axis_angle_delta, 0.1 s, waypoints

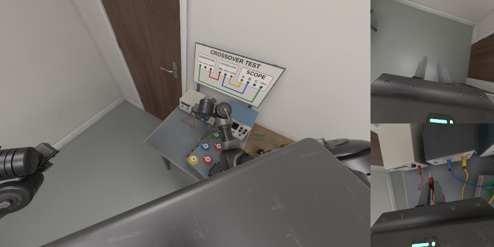R 562 -280 992, 48 -12 -87, -70 -64 -30, 10. L 453 428 1148, 47 38 -79, 62 -79 -1, 26. Base. Camera 118 -23 1620, 54 -20 -82, -34 -94 0

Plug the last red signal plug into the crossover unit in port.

right position: 0.3 -2.3 -1.3; rotation: 0.39 0.32 -0.86 5.8; gripper: 0.0
left position: -0.1 -0.1 0.1; rotation: 0.98 -0.01 -0.18 0.1
base: 0.0 0.0 0.0
